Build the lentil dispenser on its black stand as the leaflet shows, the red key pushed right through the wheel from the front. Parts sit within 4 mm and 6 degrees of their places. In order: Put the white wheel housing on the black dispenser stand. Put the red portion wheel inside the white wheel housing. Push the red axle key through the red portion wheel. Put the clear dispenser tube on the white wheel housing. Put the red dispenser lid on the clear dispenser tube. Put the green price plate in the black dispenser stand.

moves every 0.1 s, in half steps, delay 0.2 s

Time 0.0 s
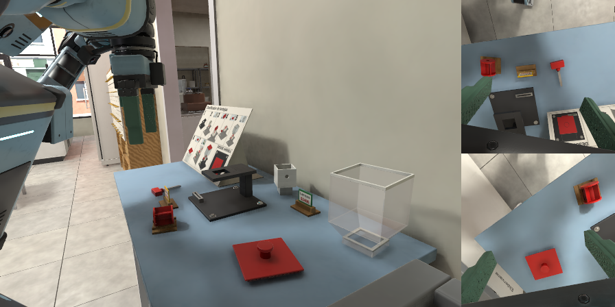C513 R462518368500600500490500599110e453477293 L430508443500600500490500600110e373461494

hold
B501502503
B504507512
B507514524
B510522534
B513528542
B515531549
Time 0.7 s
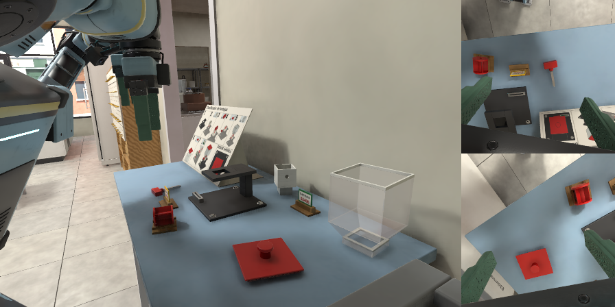C513 R463518378500600501485499599110e456477300 L428508450500600500485500599110e369461498

B515533553
B515533554
B515532552
B514529547
B512525539
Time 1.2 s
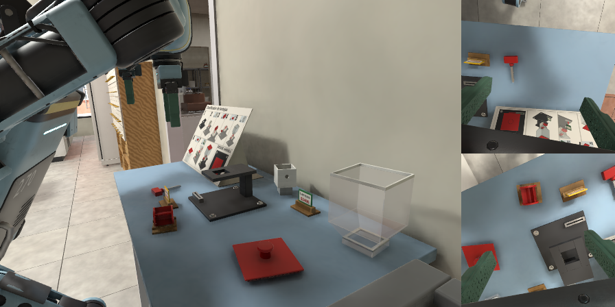C513 R464518418500600500466500594110e472477338 L415509482500600500466500594110e349461517

B509519530
B505512520
B502505509
hold
hold
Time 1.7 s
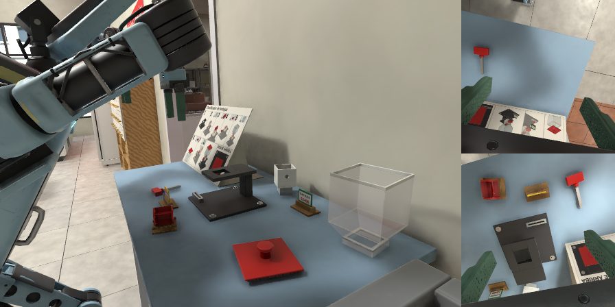C513 R460518443500600500455500589110e479477368 L404509501500600500455500589110e333461528

hold
hold
hold
hold
hold
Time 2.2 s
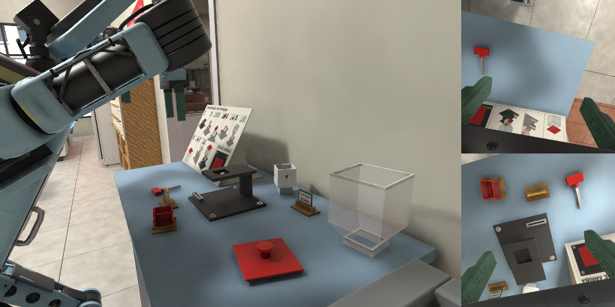C513 R460518442500600500455500589110e479477368 L405508500500600500455500590110e333461528

R510504501500502500500
R521510503501504497474
R538518507502506496500
R555524508502508496500
R575534510503512493500
R589542515504516491500
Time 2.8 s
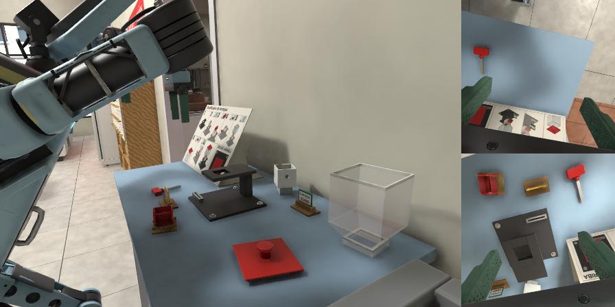C513 R465520443502600501458500591089e480479368 L404508500500600500455500590110e333461528

R598546517504516491500e508522502
R602548516503516489500
R605548517504518488500
R607548516504518488500
R607548516503518489500
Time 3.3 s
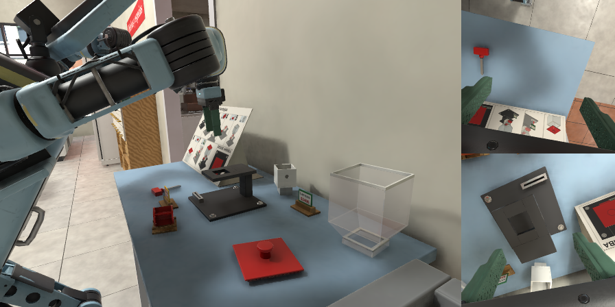C513 R490532446509600503471500596084e482485368 L405509500500600500455500590110e333461528

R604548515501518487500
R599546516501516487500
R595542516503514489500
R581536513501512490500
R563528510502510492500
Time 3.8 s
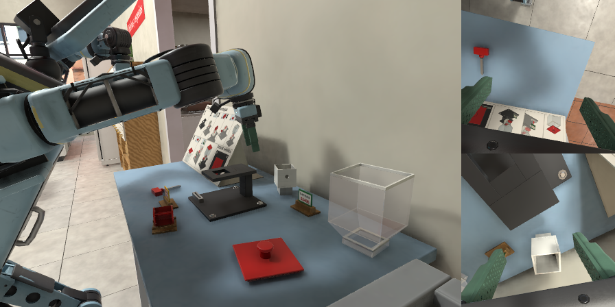C513 R516544450519598502486500599084e483495376 L405508500500600500455500590110e333461528

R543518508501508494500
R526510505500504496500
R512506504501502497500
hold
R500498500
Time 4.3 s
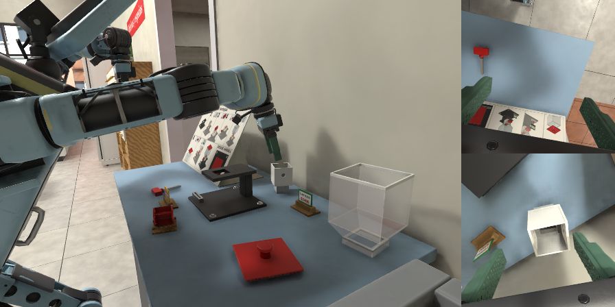C513 R533552453525597501496500600084e481501386 L405508500500600500455500590110e333461528

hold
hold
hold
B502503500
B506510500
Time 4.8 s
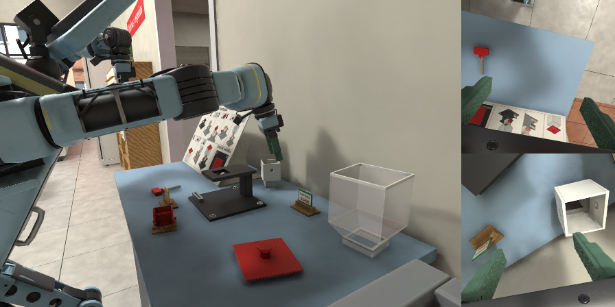C513 R534552453526597501496500600084e481501386 L404508500500600500455500590110e333461528

B510519501
B512523501
B512522501
B509517501
hold
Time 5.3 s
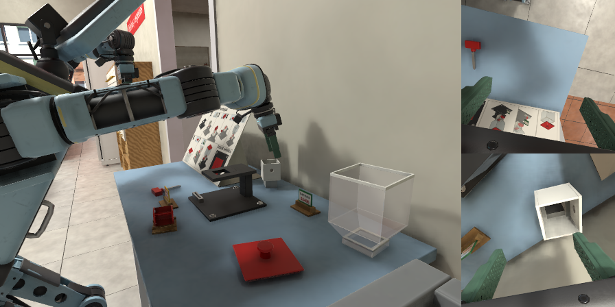C513 R534552463526597501496500600084e481501394 L405509510500600500455500589110e333461536

hold
hold
hold
hold
hold
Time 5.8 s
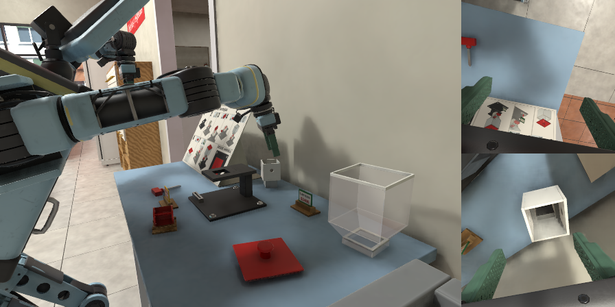C513 R534552465526597501496500600084e481501399 L404508512500600500455500589110e332461540

hold
hold
R498506504499500503500
R494514509500500507500
R490524514499500510500
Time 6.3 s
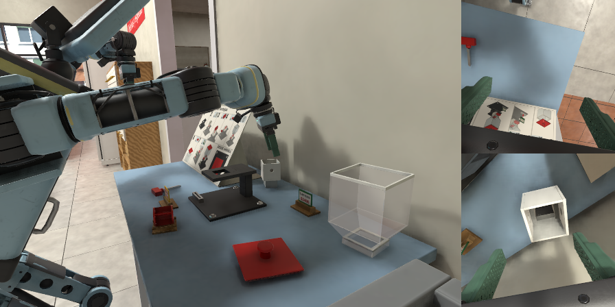C513 R534552466525597501496500600084e481501399 L404508513500600500455500589110e332461540

R489532516500502512500
R490538514499502510500
R494540509500500507500
R498538504
R500530500
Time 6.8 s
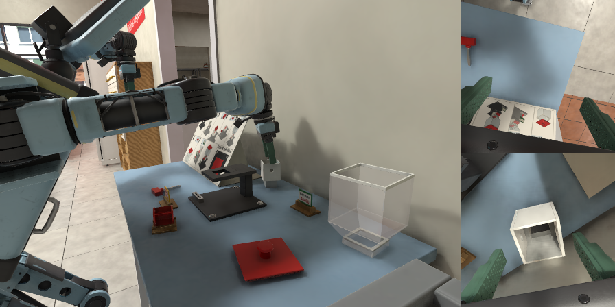C513 R532560470516599500497500600084e479506406 L404508513500600500455500589110e332461540

R500522500
R500512500
R500506500
hold
hold
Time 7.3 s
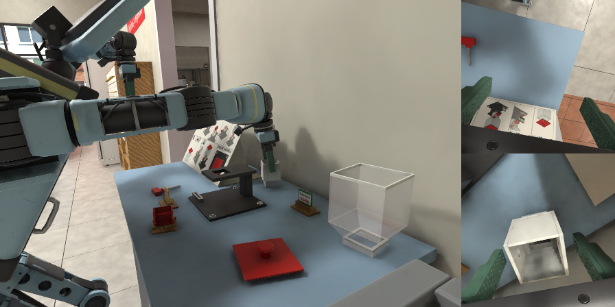C513 R532566470515599501497500600084e479510407 L404508513500600500455500589110e332461540

hold
R500500500500500500460
R500500500500500500460
R500500500500500500460
R500500500500500500460
R500500500500500500490
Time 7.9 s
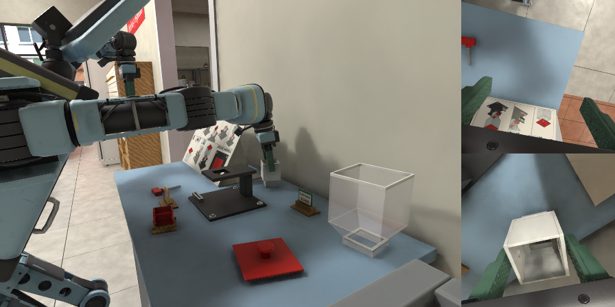C513 R532567470516599501497500600059e479510407 L404508513500600500455500589110e332461540

R500500500500500500490
R500498500500500500490
R500494500
R500484500
R500474500
R496464498500504500500
R490452492500510500500
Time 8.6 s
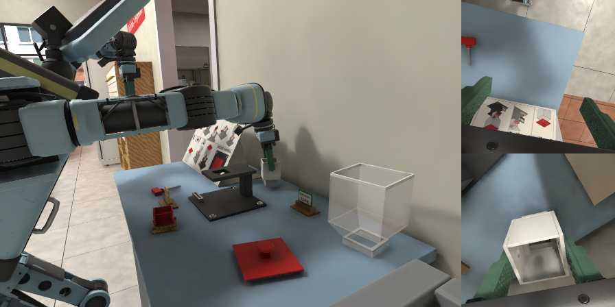C513 R532565470515599501497500600057e479509407 L405508513500600500455500589110e333461540

R480440484500518500500
R472428478500528500500
R462422469500538500500
R453420463498544501500
R445424457498548501500
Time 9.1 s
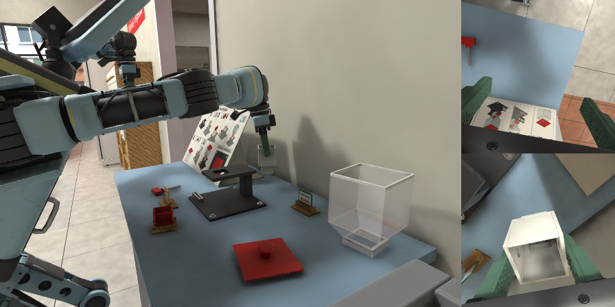C513 R528551467516599499511500599057e481501401 L405508513500600500455500589110e332461540

R437436452501552502500
R431452446501552502500
R426468442499552503500e504466439
R423486442499550503500
R425506443498550501500
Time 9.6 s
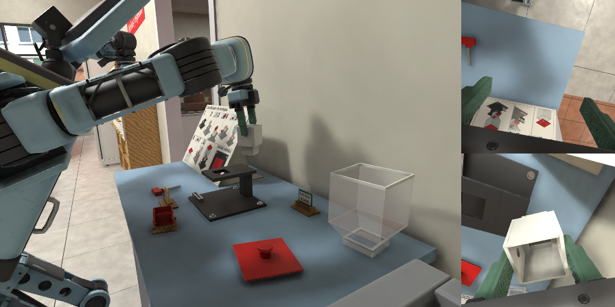C513 R512532454514599492554499584057e483488385 L404508513500600500455500589110e332461540

R433520450498546501500
R450526461499538503500
R465526475499528503500
R480524487499518503500
R490516495500510500500
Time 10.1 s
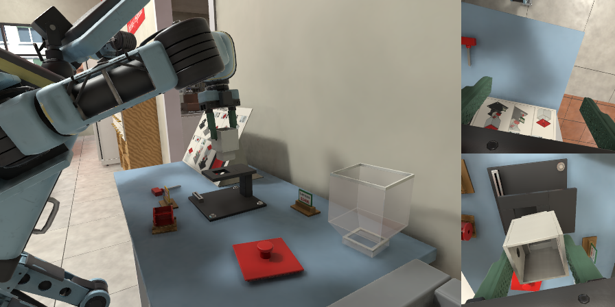C513 R494534440509599487584499554057e484485371 L404508513500600500455500589110e332461540

R496506498500504500500
R500500500
hold
hold
R500508500
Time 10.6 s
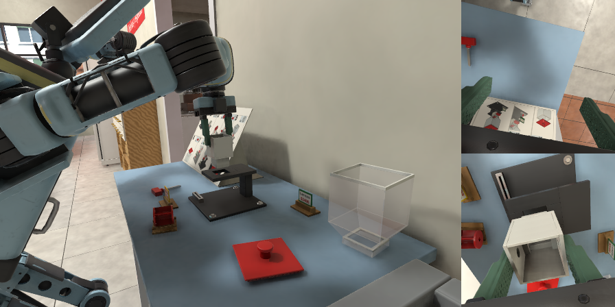C513 R491537438507599486589500546057e485486369 L404508513500600500455500589110e332461540

R500516500
R500524500499500498500
R501528502
R501530502
R500528500e503508501
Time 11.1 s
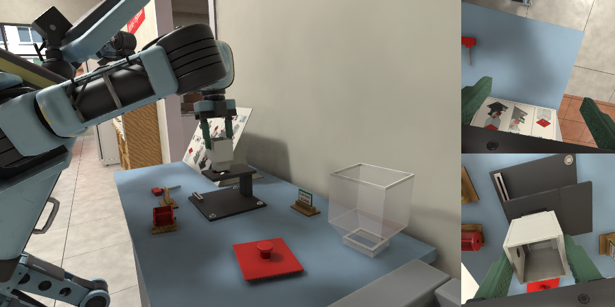C513 R491540438507599486589500546057e485488369 L404508513500600500455500589110e332461540

R499526498e502504499
R500524500
R500518500
R500510500
R500504500
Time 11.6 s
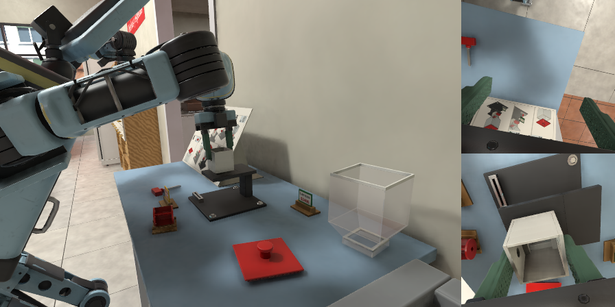C513 R491548439508599486589500546057e486491369 L404508513500600500455500589110e332461540

hold
hold
R500502500500500500516
hold
hold
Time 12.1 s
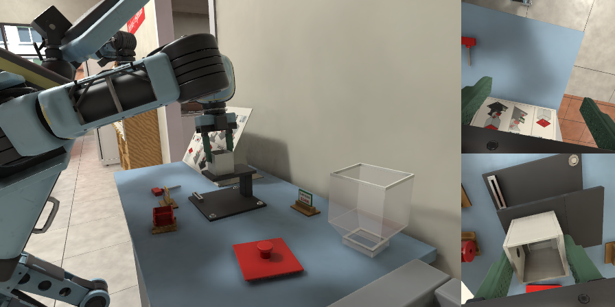C513 R491549439508599486589500546060e486491369 L404508513500600500455500589110e332461540

hold
R500494500
R500484500
R500468500
R500450500
R500448500
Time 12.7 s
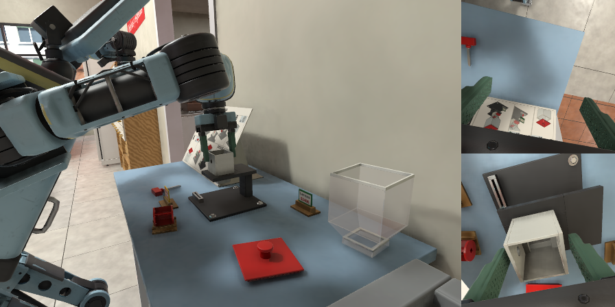C513 R491549439508599486589500546073e486491369 L404508513500600500455500589110e332461540

R501462502
R500478500
R500492500
hold
hold
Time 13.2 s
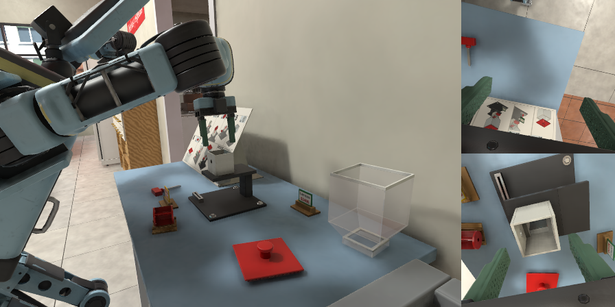C513 R491537439508599486589500546073e485486369 L404508513500600500455500589110e332461540

R491500494
R482500486500502500460
R467500474500506500460
R450500461500508500460e497492464
R435504449500510500460e495490454
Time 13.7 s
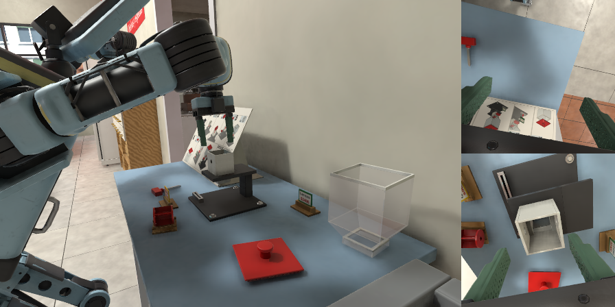C513 R489537437508599486589500545066e485486368 L405509513500600500455500589110e332461540

R423514442501512502462e494494449
R421530441501514502500e496502453
R425544441499516503500e499512461
R432560448499514503500e501518468
R439570455501514502500
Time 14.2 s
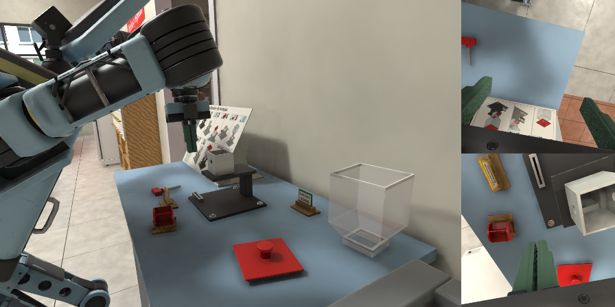C513 R471541423507599486593499536000e484485355 L404508513500600500455500589110e332461540

R451564462501512502500
R463552471499508503500
R476538480498506501500
R485524488500504500500
R492512495
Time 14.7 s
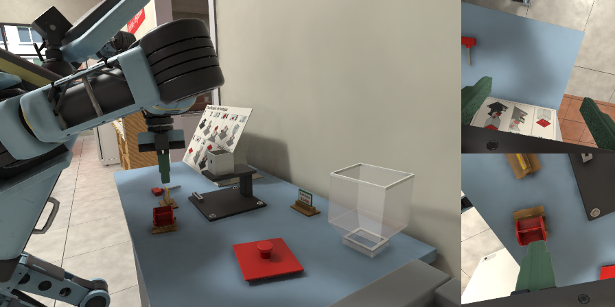C513 R456557412504599486597500525000e485491350 L404508513500600500455500589110e332461540

hold
hold
hold
R501508494
R503516489
R504528483
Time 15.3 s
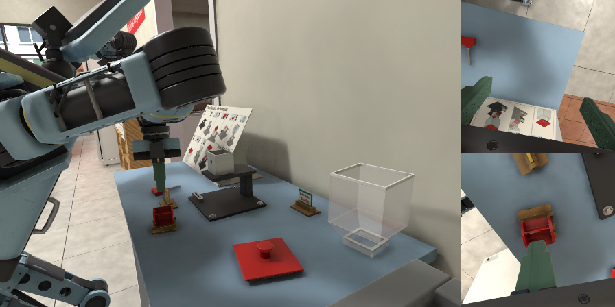C513 R454560410503599486597500523000e485493349 L404508513500600500455500589110e332461540

R504538481
R504542483
R501538490e502516499
R500526496
R500516500
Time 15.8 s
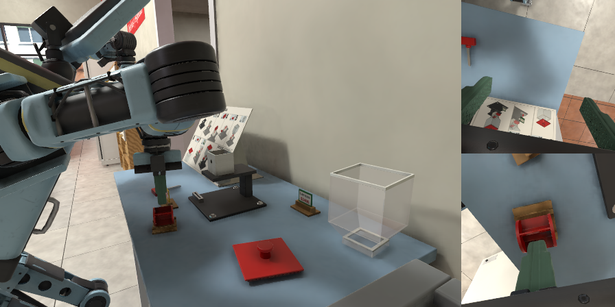C513 R455569406503599486597500523000e486498346 L404508513500600500455500589110e332461540

hold
hold
R500500500
hold
R500500500500502500524
hold
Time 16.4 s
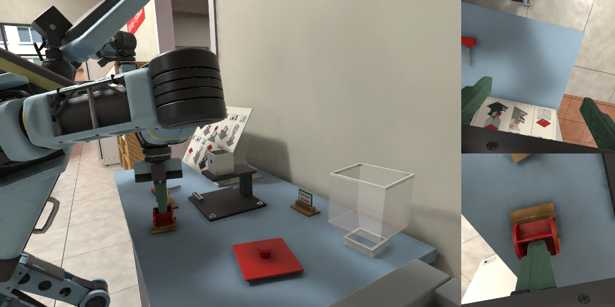C513 R455573406503599486597500523000e486500346 L404508513500600500455500589110e332461540

hold
hold
hold
R500496500
R500490500
R500480500
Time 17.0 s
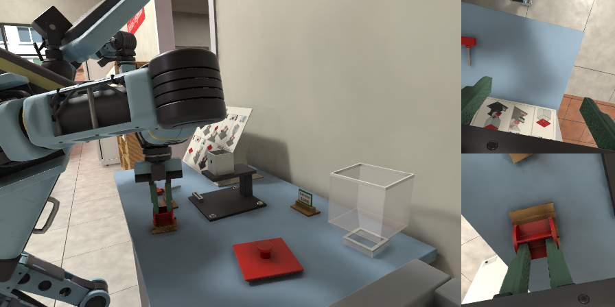C513 R455573406503599486597500522020e486500346 L404508513500600500455500589110e332461540

R503470501
R505456504497498499500
R508444509497496499500
R515432517497496499500
R523422521497494499500e489454509
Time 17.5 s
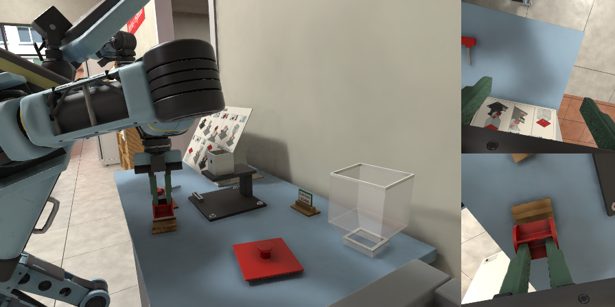C513 R456566406504599485597500523020e485496345 L405508513500600500455500589110e332461540

R527414528496492500500e489450516
R532408532494492499500e489452524
R535406533494490499500e488456526
R537408536494490499500
R541422543493490497500
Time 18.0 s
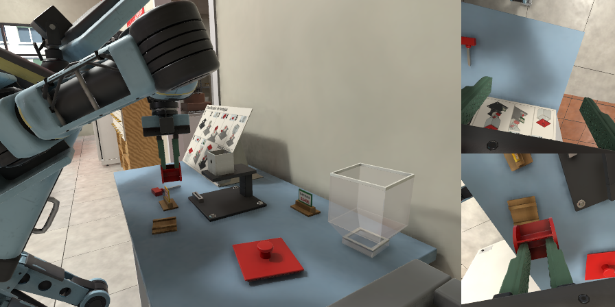C513 R461546411505598483596500528020e482484349 L404508513500600500455500589110e333461540

R548438550495490496500
R557456557496492498500
R563474562494492499500e499490562
R564498564495490496500e501500566
R560516559495490496500e503512562
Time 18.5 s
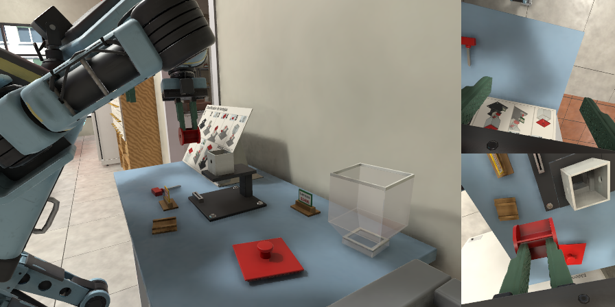C513 R474524425508597478593501538020e481477361 L404508513500600500455500589110e333461540

R550526549496492498500e503516550
R537528536498494497500
R523524521
R511520510499496498500
R505512504
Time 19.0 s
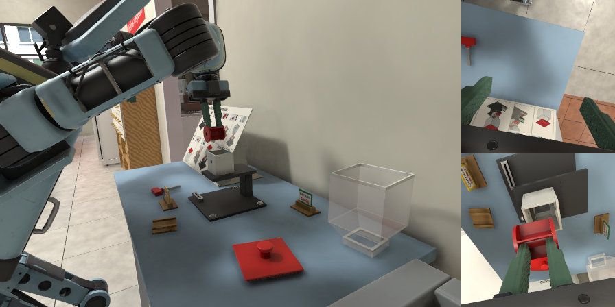C513 R488526439511596475590501544020e481479376 L405509513500600500455500589110e333461540

hold
R500502500
hold
hold
hold
R501502497
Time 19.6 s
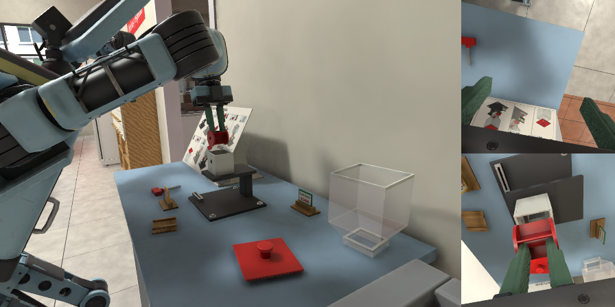C513 R490530441513596474589501546020e482481378 L404508513500600500455500589110e332461540

R501506494
R504512491503502501500
R505516490
R505514490
R503508493
hold
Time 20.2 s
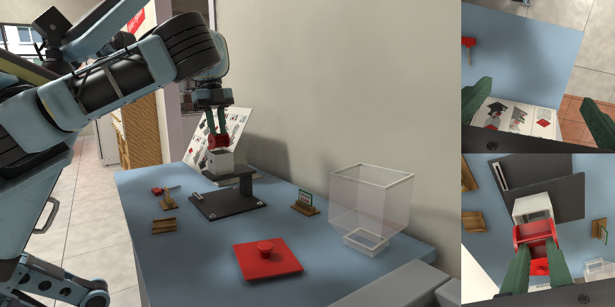C513 R491531439513596475589500546020e483482375 L404508513500600500455500589110e332461540

R502500499
hold
R500500500
hold
R500502500
R500504500
R500508500
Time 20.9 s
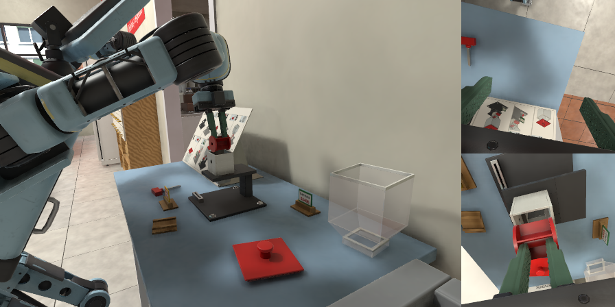C513 R491533438512596475589500546020e483483375 L404508513500600500455500589110e332461540

R500510500502500499500
R500508500
R500504500
R500502500
hold
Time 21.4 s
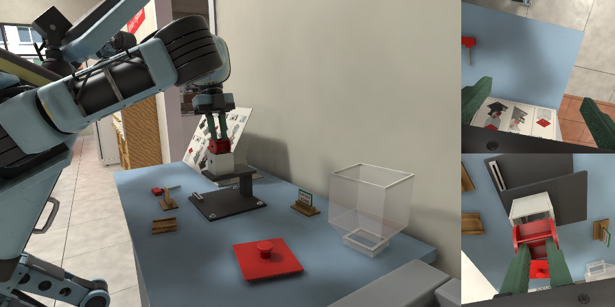C513 R492535438513596476589499546020e483484374 L404508513500600500455500589110e333461540

hold
R500504500
R500510500
R500516500
R500522500
R500528500
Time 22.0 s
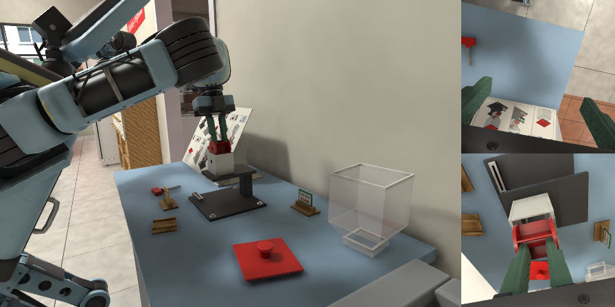C513 R492537438513596476589499546020e484484374 L404508513500600500455500589110e332461540

R500528500
R500528500
R499526498
R499518498
R500510500
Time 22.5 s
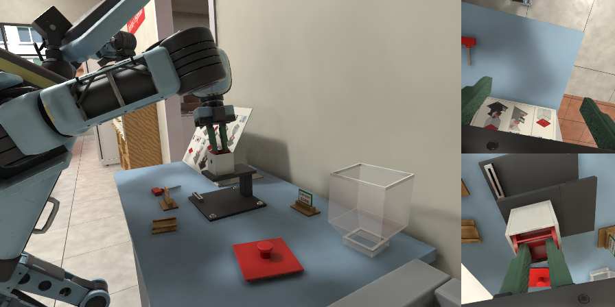C513 R491544438513596476589500546020e485488374 L404508513500600500455500589110e332461540

hold
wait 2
R501504502500500500490
R501504502500500500490
R500504500500500500490
hold
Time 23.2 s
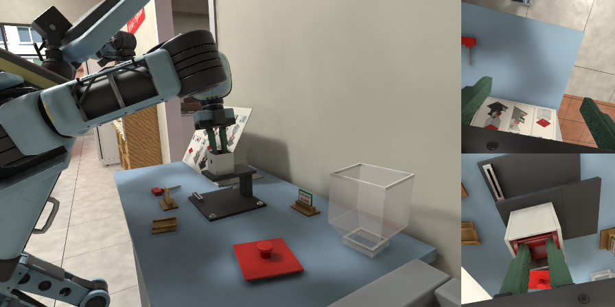C513 R491546438513596476589500546020e485489374 L404508513500600500455500589110e333461540

R500496500
R500486500
R500474500e493478500
R500460500e491474501
R498458501500500500503
